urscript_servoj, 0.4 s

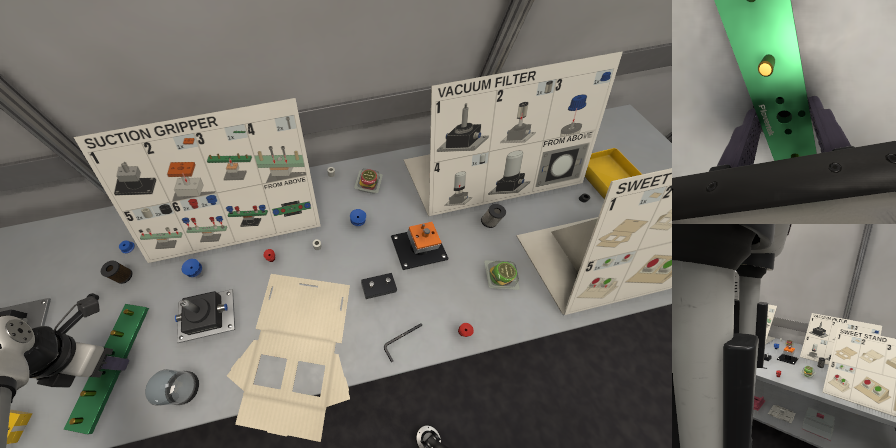R joints -64 100 109 69 74 77 -135, 777 334 14, 0 0 -100, -72 -70 0, 50. Torso joints 604. Base. Camera 445 -16 655, 41 -27 -87, -60 -80 -4
servoj([-1.1205, 1.7395, 1.9007, 1.2001, 1.2852, 1.3353, -2.3586])
rq_move(140)
set_torso([0.604])
set_base([0.000, 0.000, 0.0000])

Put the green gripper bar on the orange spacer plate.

servoj([-1.1288, 1.7818, 1.8750, 1.2061, 1.2584, 1.3735, -2.3548])
rq_move(163)
set_base([0.000, 0.000, 0.0001])
